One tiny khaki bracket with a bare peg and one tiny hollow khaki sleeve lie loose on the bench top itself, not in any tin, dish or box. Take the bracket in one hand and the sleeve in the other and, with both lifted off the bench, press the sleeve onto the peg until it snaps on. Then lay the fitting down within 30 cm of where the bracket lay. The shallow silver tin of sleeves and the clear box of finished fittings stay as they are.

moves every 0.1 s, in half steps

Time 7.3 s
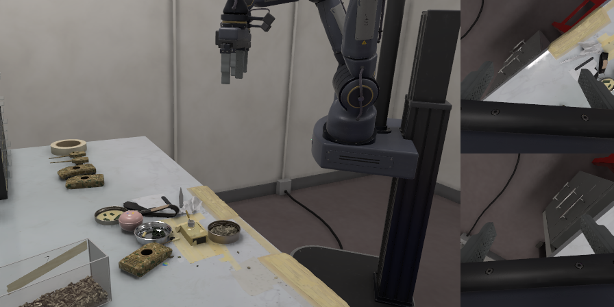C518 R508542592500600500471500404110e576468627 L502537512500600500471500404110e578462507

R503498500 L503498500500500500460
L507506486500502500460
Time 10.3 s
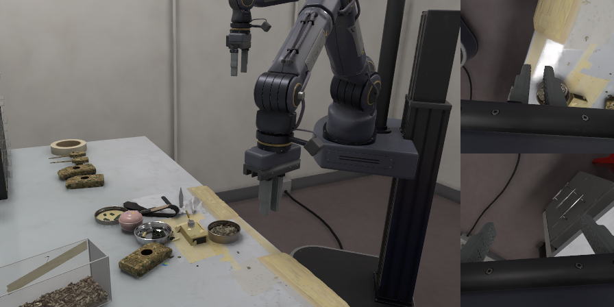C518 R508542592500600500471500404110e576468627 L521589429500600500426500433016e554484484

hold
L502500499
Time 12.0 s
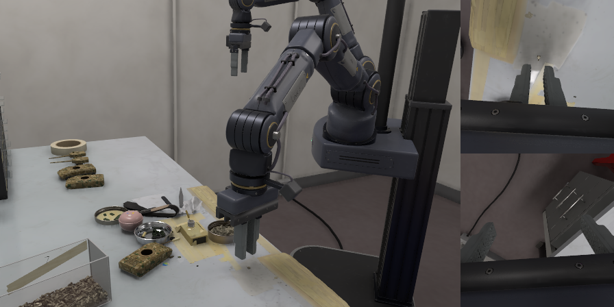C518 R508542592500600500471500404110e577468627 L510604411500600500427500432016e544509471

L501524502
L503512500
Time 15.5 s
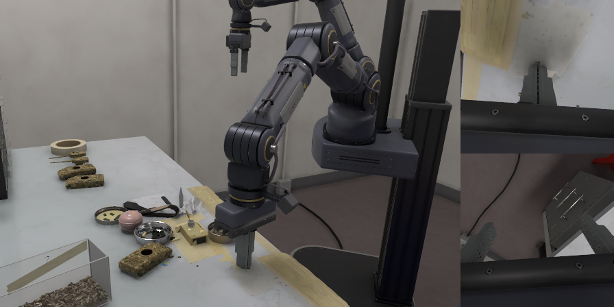C518 R508542592500600500471500404110e576468627 L509609411500600500427500432000e544511471

R495512447480516488460 L503460503500486500500
R494522420469524481460 L498434510500462500500
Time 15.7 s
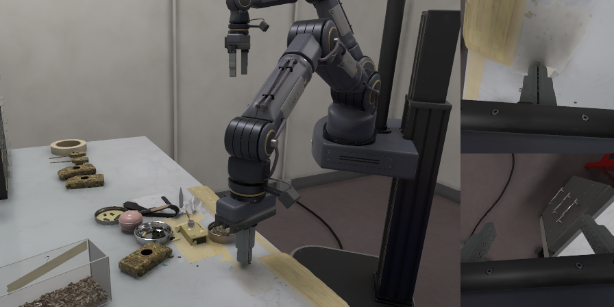C518 R507543586505600493465495406110e573470626 L509605411500600500430500429000e544509472

R491524401461530478500 L492420522500440500500
R489526392456534474500 L485422541500428500500
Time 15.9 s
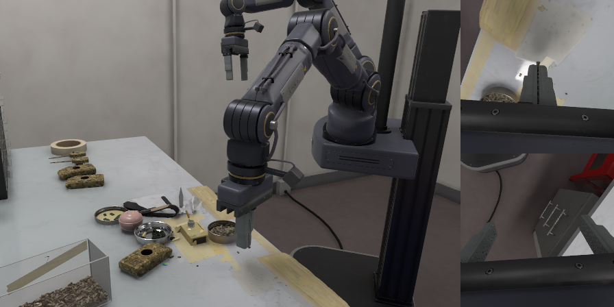C518 R506546576511597479454486412100e568474624 L508597413500600500447500415000e544503475

R488524391456534474460 L479436556500426500500
R487524389456534474460 L472444570500426500500
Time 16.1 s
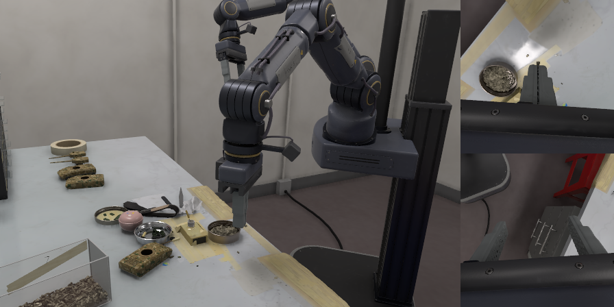C518 R504549564517591462442478422072e562479623 L506590419500600500472500404000e543497480

R487522389456532474460 L468448575500426500500
R485520391456534474460 L468452578500424500500
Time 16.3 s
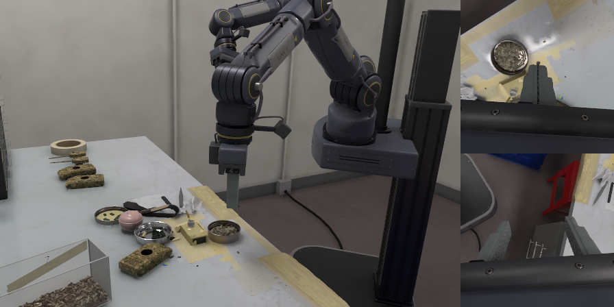C518 R503551552520581445431473433063e557484622 L502584428500600499500499400000e542491486

R484518395457534476460 L468454575500426500500
R482520393456534474467 L467452576501426502500
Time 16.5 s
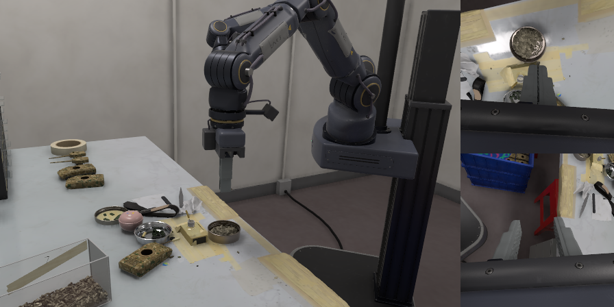C518 R501554540520570431420470447035e553489621 L498579436500600499527499404000e541486492

R482520393456534474500 L468452578503426500500
R481518394457534476500 L468452578502426499500
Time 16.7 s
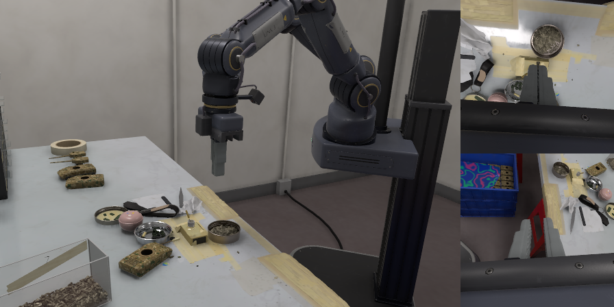C518 R499556529517556419412472462016e548496620 L494574444500600500553500415000e542482498

R480516397457534476500 L470452577500426500500
R479518396454534476500 L471452578500426500500
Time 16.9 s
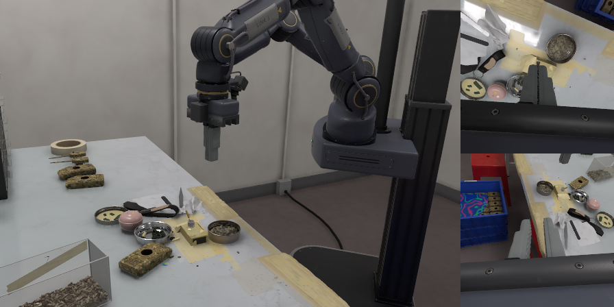C518 R496558517511541410406476477016e544503619 L491569452500600500574500433000e542479503

R479516396456536474500 L475458580500428500500
R478516397457534476500 L482468576500434500500
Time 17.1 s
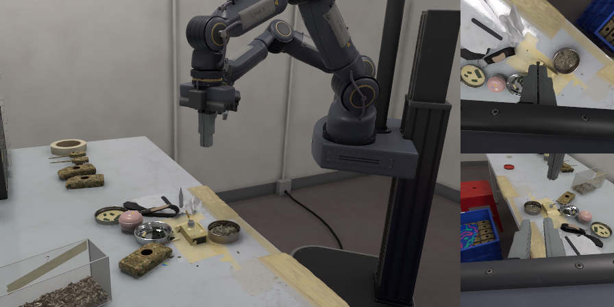C518 R494560505502525403402483493016e540513616 L488565461500600499589500455000e543476509

R479514401461532478500 L490476567500444500500e505482540
R478514407468528480500 L499486552503462500500e504486530
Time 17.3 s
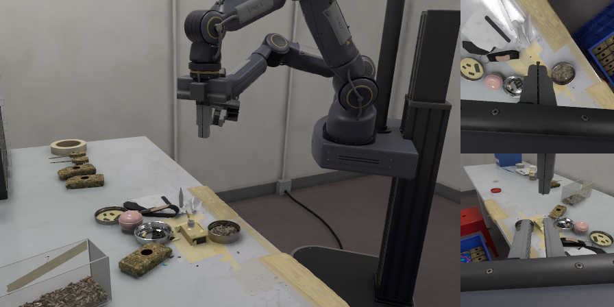C518 R491562495493511401401492506016e538525612 L486562468500600499597500475000e544473513

R482508414476520486500 L506494539503482500500e507490518
R489504436486512493500 L505498519500494500500
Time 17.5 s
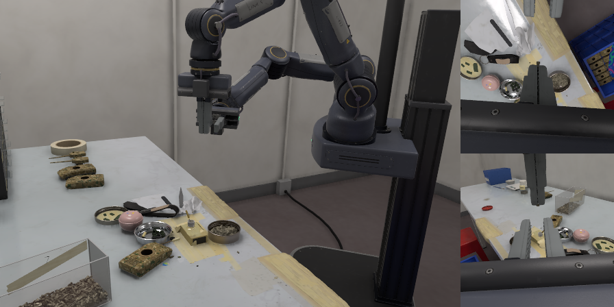C518 R489563485486502401401499514016e539534604 L487562472500600500599500483000e545472515

R496502457
R499496480498502501500 L503498503
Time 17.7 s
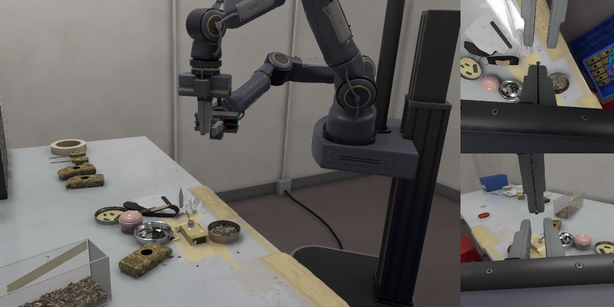C518 R488563480483500401401501517016e541537599 L487562473500600500599500484000e545472516

hold
hold
